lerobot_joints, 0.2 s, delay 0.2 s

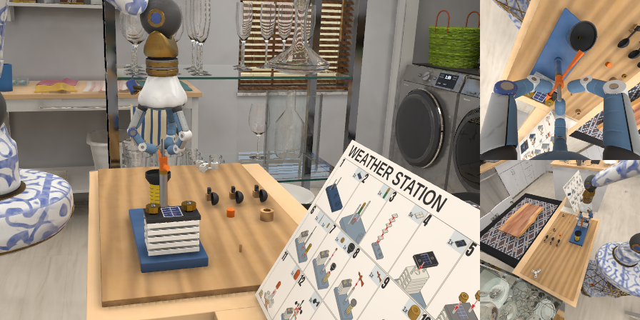R joints 31 8 10 115 1 57 -25, 410 -129 1072, 2 3 -100, 100 7 2, 27, tips 0 -21 133, 19 11 133, -18 11 133. Torso joints 580. Base. Camera 281 -1132 1336, 26 93 -27, 96 -26 3
{"j1.pos": 30.8, "j2.pos": 7.7, "j3.pos": 10.0, "j4.pos": 115.5, "j5.pos": 0.6, "j6.pos": 56.7, "j7.pos": -25.3, "grip.pos": 19, "thumb_x.pos": 0.0, "thumb_y.pos": -21.4, "thumb_z.pos": 133.0, "index_x.pos": 18.6, "index_y.pos": 10.6, "index_z.pos": 132.8, "middle_x.pos": -18.3, "middle_y.pos": 10.8, "middle_z.pos": 132.6, "t1.pos": 579.8, "forward.pos": 0.0, "left.pos": 0.0, "turn_left.pos": 0.0}

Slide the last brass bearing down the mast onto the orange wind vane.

{"j1.pos": 28.5, "j2.pos": 8.9, "j3.pos": 10.9, "j4.pos": 107.2, "j5.pos": 0.2, "j6.pos": 63.6, "j7.pos": -20.9, "grip.pos": 21, "thumb_x.pos": 0.0, "thumb_y.pos": -23.4, "thumb_z.pos": 133.0, "index_x.pos": 19.6, "index_y.pos": 11.6, "index_z.pos": 132.8, "middle_x.pos": -20.3, "middle_y.pos": 11.8, "middle_z.pos": 132.6, "t1.pos": 579.7, "forward.pos": 0.0, "left.pos": 0.1, "turn_left.pos": 0.0}
